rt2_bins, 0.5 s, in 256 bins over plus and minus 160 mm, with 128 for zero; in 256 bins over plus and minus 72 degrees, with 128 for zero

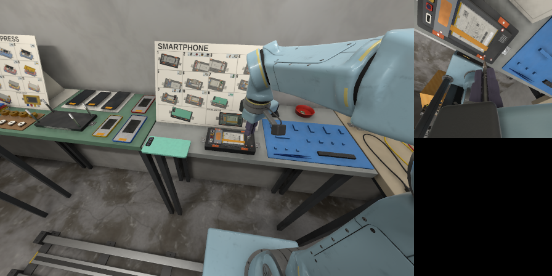R 382 115 98, 1 0 -100, 69 -72 1, 7. Base. Head 8 46. Camera 19 196 427, 69 10 -72, 14 -99 0

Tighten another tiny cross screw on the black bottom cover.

0 130 129 128 128 127 35 253 128 128 128 128 128
